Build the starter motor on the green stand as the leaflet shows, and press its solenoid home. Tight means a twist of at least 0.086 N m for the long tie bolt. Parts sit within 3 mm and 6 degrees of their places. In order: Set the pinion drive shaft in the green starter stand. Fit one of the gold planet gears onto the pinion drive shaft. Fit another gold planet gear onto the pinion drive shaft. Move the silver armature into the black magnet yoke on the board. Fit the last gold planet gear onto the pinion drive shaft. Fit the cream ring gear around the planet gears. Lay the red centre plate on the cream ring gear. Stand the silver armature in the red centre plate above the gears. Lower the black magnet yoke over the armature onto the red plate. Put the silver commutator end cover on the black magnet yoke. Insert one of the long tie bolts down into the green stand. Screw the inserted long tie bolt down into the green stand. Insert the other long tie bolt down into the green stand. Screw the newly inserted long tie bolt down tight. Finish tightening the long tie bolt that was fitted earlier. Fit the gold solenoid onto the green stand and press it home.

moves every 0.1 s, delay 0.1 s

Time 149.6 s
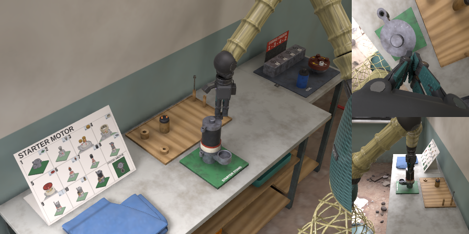C538 R541779610499600499519501598003e618646665

R501500499500555500500
R501500499501556499500
R501500499501555499500
R501500499500555499500
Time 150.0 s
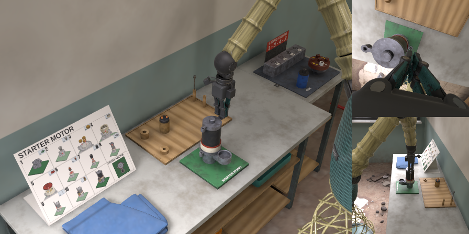C538 R541779610499600499585501553003e617634646

R501500500500555500500
R501499500501555499500
R501499500501555499500
R501499500501555499500
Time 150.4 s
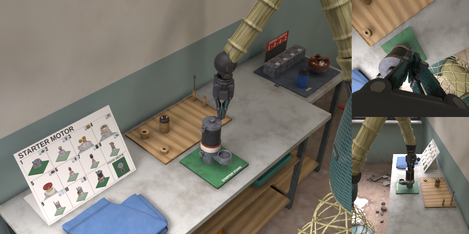C538 R541779610499600499596500473003e614626625

R501499500501555500500
R501499500501555500500
R501499500501554499500
R501499500500554499500
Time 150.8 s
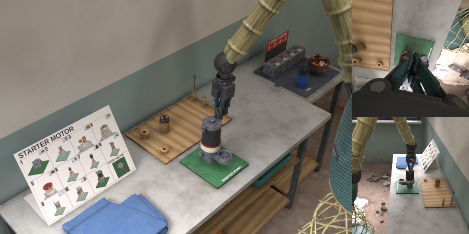C538 R542779610499600499545500411003e612623605

R501499500500555499500
R501499500501555499500
R500499500501555499500
R500498500501554499500
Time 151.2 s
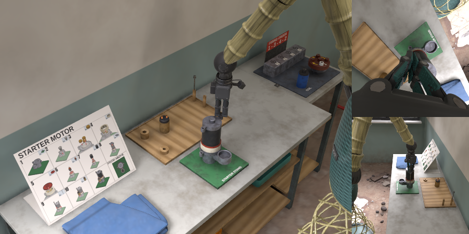C538 R542780610500600499464499407002e608624586

R500498500500549499500
R500498500500529500500
R500498500501509500500
hold
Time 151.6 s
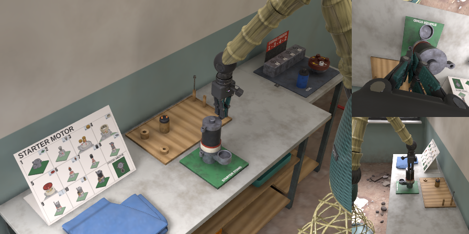C538 R542780610500600499419499441002e606626575

hold
R500498500500500500520
hold
hold
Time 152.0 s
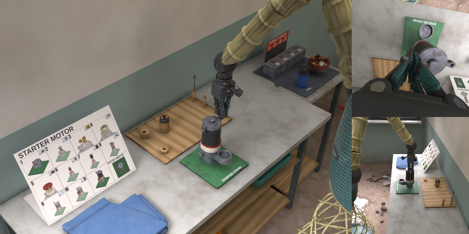C538 R542779610500600499419499441012e606626575

hold
hold
hold
R501491500
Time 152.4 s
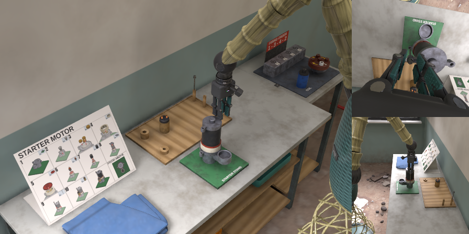C538 R542779610500600499419499441026e606626575

R500482501
R498475511e512495494
R495475523e508496503
R492489536500499499500e496500520
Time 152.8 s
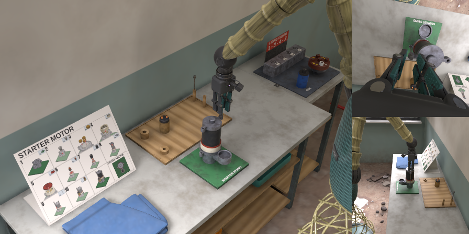C538 R541771613500600499419499441026e611624574

R490504546
R489511550500498500500
R489511550
R490510550501498500500
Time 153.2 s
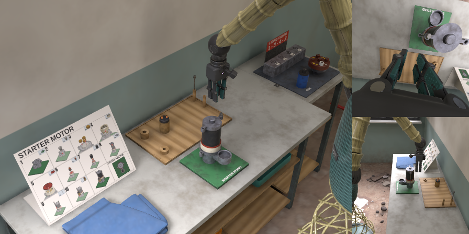C538 R536772633500600499421500439026e604627590

R489510549
R489511549501498500500
R489511550501498500503
R490510550
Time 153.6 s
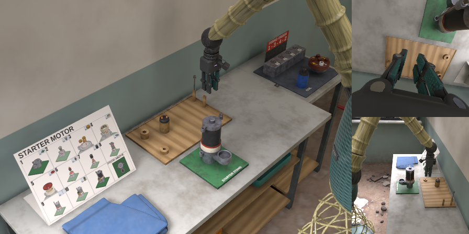C538 R531777655501600499422500437026e596633607

R490510549501499501500
R489510549501498501500
R489510549
R489510549501498500500
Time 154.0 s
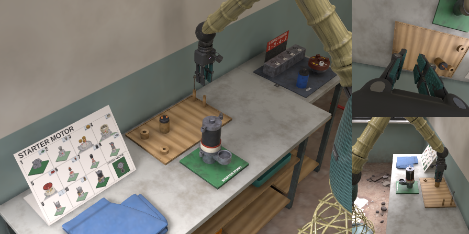C538 R526781678501600499424500435029e591641623

R489510548
R489510547
R491509543500499501500
R493506533
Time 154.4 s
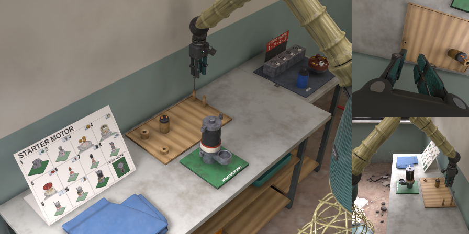C538 R521786699501600500425500434029e587651638

R495504522
R497501509501500500500
hold
hold
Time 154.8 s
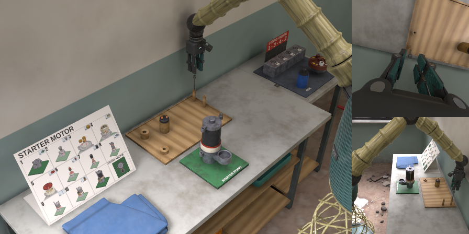C538 R519788707501600499425500434029e586654642

R501499500
hold
hold
R500505499500499500500
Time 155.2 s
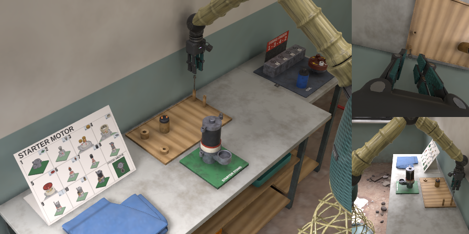C538 R519788707501600500425500434029e586654642

R500511500500498500500e495506501
R500516501500497500500
R499518500500497500500
R500516499500498500500
